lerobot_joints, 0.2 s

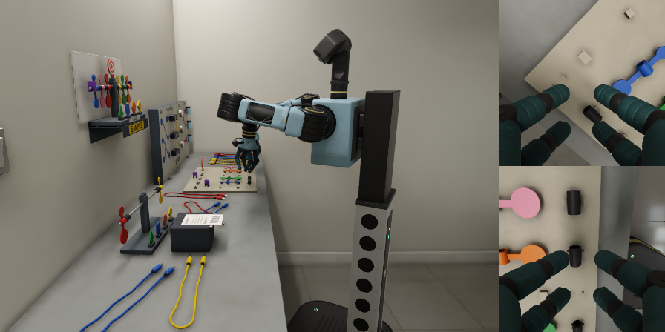R joints 98 40 -105 80 -82 81 10, 550 -221 90, 0 0 -100, -87 -49 0, 20, tips 19 -18 131, 19 18 131, -19 18 131, -19 -19 131. L joints 102 16 -105 97 -85 80 64, 445 15 98, 7 7 -99, 96 -26 5, 19, tips 19 18 131, 19 -18 131, -19 -18 131, -19 18 131. Torso joints 693. Base. Camera -303 1291 470, 48 -84 -24, -87 -50 0
{"right_j1.pos": 97.7, "right_j2.pos": 39.6, "right_j3.pos": -104.9, "right_j4.pos": 80.4, "right_j5.pos": -82.4, "right_j6.pos": 81.3, "right_j7.pos": 10.0, "right_grip.pos": 18, "right_thumb_x.pos": 18.6, "right_thumb_y.pos": -17.9, "right_thumb_z.pos": 131.0, "right_index_x.pos": 18.6, "right_index_y.pos": 18.4, "right_index_z.pos": 131.3, "right_middle_x.pos": -18.6, "right_middle_y.pos": 18.0, "right_middle_z.pos": 131.2, "right_ring_x.pos": -18.6, "right_ring_y.pos": -18.6, "right_ring_z.pos": 131.3, "left_j1.pos": 102.2, "left_j2.pos": 15.8, "left_j3.pos": -105.3, "left_j4.pos": 96.6, "left_j5.pos": -84.7, "left_j6.pos": 80.3, "left_j7.pos": 63.8, "left_grip.pos": 17, "left_thumb_x.pos": 18.6, "left_thumb_y.pos": 17.7, "left_thumb_z.pos": 131.3, "left_index_x.pos": 18.6, "left_index_y.pos": -18.0, "left_index_z.pos": 130.8, "left_middle_x.pos": -18.6, "left_middle_y.pos": -17.9, "left_middle_z.pos": 131.0, "left_ring_x.pos": -18.6, "left_ring_y.pos": 17.5, "left_ring_z.pos": 131.0, "t1.pos": 693.2, "forward.pos": 0.0, "left.pos": 0.0, "turn_left.pos": 0.0}

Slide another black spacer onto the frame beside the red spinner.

{"right_j1.pos": 95.1, "right_j2.pos": 38.1, "right_j3.pos": -105.4, "right_j4.pos": 76.9, "right_j5.pos": -83.3, "right_j6.pos": 79.0, "right_j7.pos": 8.2, "right_grip.pos": 17, "right_thumb_x.pos": 18.6, "right_thumb_y.pos": -17.6, "right_thumb_z.pos": 131.2, "right_index_x.pos": 18.6, "right_index_y.pos": 18.0, "right_index_z.pos": 131.6, "right_middle_x.pos": -18.6, "right_middle_y.pos": 17.6, "right_middle_z.pos": 131.5, "right_ring_x.pos": -18.6, "right_ring_y.pos": -18.4, "right_ring_z.pos": 131.3, "left_j1.pos": 101.1, "left_j2.pos": 14.9, "left_j3.pos": -105.4, "left_j4.pos": 95.2, "left_j5.pos": -84.2, "left_j6.pos": 79.6, "left_j7.pos": 71.6, "left_grip.pos": 18, "left_thumb_x.pos": 18.6, "left_thumb_y.pos": 17.9, "left_thumb_z.pos": 131.3, "left_index_x.pos": 18.6, "left_index_y.pos": -18.3, "left_index_z.pos": 130.9, "left_middle_x.pos": -18.6, "left_middle_y.pos": -18.2, "left_middle_z.pos": 131.1, "left_ring_x.pos": -18.6, "left_ring_y.pos": 17.9, "left_ring_z.pos": 131.1, "t1.pos": 693.3, "forward.pos": 0.0, "left.pos": 0.1, "turn_left.pos": 0.0}
